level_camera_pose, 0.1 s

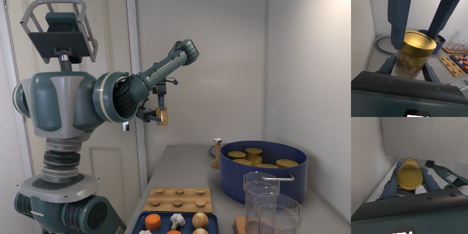R -82 131 1113, 0 100 0, 21 0 -98, 64. L -81 193 1111, 89 23 -40, -41 -1 -91, 65. Base. Camera 392, -1 17 99, 100 4 0
R479533528500600500521500402064 L480548528589523460459499409065 B500500500

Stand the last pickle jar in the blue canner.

R479533528500600500520500402056 L480548528589524462461499408056 B498501455
